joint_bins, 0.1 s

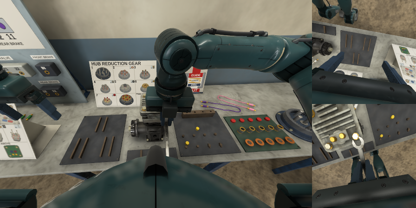R joints 101 22 -82 122 105 -95 -77, 300 -33 1048, 0 -1 -100, -3 -100 1, 10. L joints 94 87 -68 128 107 -110 44, 301 356 1079, 0 0 -100, 0 100 0, 110. Torso joints 395. Base. Head 0 46. Camera 110 0 1324, 70 0 -72, 0 -100 0

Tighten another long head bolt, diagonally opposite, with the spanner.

129 127 129 127 129 127 128 0 128 128 128 128 128 128 128 254 128 128 128 128 128 128
